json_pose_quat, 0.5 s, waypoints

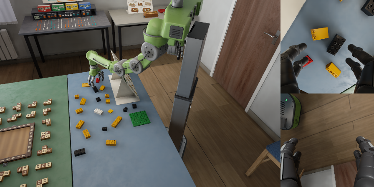R 88 -646 121, 0 0 -100, 38 -93 0, 126, tips 18 -74 147, 18 74 147, -18 74 147, -18 -74 147. L 615 54 69, 0 0 -100, 18 98 -1, 92, tips 18 54 146, 18 -54 146, -18 -54 146, -18 54 146. Base. Camera -211 1137 1074, 28 -71 -65, -92 -38 2
{"right": {"position": [0.088, -0.646, 0.121], "rotation": [0.000, -0.981, -0.192, 0.001], "gripper": 0.126, "thumb": [0.018, -0.074, 0.147], "index": [0.018, 0.074, 0.147], "middle": [-0.018, 0.074, 0.147], "ring": [-0.018, -0.074, 0.147]}, "left": {"position": [0.615, 0.054, 0.069], "rotation": [0.000, -0.091, -0.996, 0.002], "gripper": 0.092, "thumb": [0.018, 0.054, 0.146], "index": [0.018, -0.054, 0.146], "middle": [-0.018, -0.054, 0.146], "ring": [-0.018, 0.054, 0.146]}, "base": [0.000, 0.000, 0.000]}

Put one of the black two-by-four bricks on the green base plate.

{"left": {"position": [0.625, 0.086, 0.058], "rotation": [0.001, 0.315, -0.949, 0.002]}}
